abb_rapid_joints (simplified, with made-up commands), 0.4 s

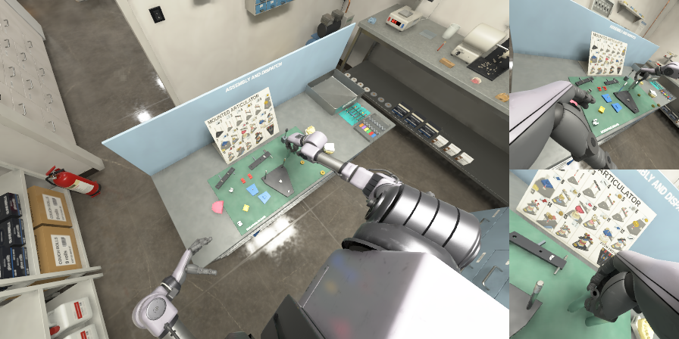R joints -15 40 83 32 -33 15, 384 -557 119, 0 0 -100, 97 -23 0, 10, tips 15 35 124, 22 61 125, 5 60 125, -12 42 56, -28 40 51. L joints -14 6 120 60 -90 8, 298 94 244, -50 -67 -55, -86 47 21, 96, tips 15 12 123, 26 -105 124, 5 -106 125, -16 -106 122, -40 -102 103. Torso joints 752. Base. Head -48 66. Camera 200 -44 962, 27 -30 -91, -74 -67 0
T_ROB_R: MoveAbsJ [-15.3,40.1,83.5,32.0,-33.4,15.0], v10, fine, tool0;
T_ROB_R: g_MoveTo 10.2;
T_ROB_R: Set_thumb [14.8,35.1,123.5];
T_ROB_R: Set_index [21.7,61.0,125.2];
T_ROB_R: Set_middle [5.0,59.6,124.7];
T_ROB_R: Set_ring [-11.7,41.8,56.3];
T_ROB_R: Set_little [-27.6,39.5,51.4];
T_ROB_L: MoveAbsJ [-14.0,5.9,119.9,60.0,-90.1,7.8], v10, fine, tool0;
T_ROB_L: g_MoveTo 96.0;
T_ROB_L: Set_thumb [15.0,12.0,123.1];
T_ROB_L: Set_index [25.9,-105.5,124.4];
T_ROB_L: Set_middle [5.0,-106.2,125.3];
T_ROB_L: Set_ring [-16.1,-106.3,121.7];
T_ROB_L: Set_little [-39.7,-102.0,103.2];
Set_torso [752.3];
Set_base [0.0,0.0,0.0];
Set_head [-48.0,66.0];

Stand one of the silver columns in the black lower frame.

T_ROB_R: MoveAbsJ [-23.5,47.0,101.6,24.4,-41.3,33.0], v200, fine, tool0;
T_ROB_R: g_MoveTo 0.0;
T_ROB_R: Set_thumb [18.8,64.2,109.5];
T_ROB_R: Set_index [20.7,44.5,118.6];
T_ROB_R: Set_middle [5.0,44.6,116.7];
T_ROB_R: Set_ring [-11.7,42.7,55.3];
T_ROB_R: Set_little [-27.5,40.0,50.8];
T_ROB_L: MoveAbsJ [-14.0,6.0,119.9,60.0,-90.1,7.9], v10, fine, tool0;
T_ROB_L: Set_index [25.9,-105.4,124.4];
